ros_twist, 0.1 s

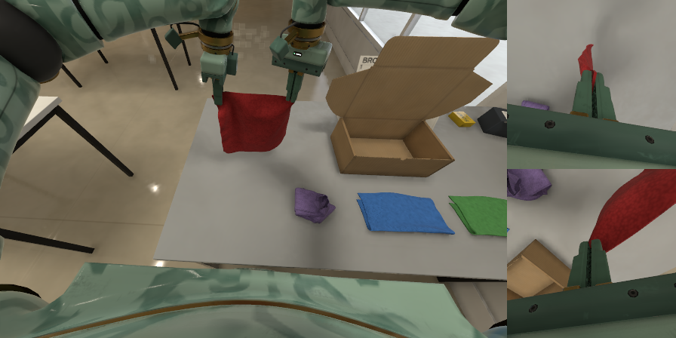R 542 -76 316, 1 0 -100, 43 91 0, 3. L 540 120 302, 0 14 -99, 100 -1 0, 2. Base. Head 3 56. Camera 132 4 577, 56 3 -83, 5 -100 0

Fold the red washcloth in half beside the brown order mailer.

right_twist: {linear: {x: 0.008, y: 0.000, z: -0.003}, angular: {x: 0.04, y: 0.01, z: -0.17}}
right_gripper: {position: 0.000}
left_twist: {linear: {x: 0.008, y: 0.000, z: -0.003}, angular: {x: 0.00, y: 0.00, z: 0.00}}
left_gripper: {position: 0.000}
cmd_vel: {linear: {x: 0.000, y: 0.000}, angular: {z: 0.00}}
head: {pan: 0.00, tilt: 0.00}
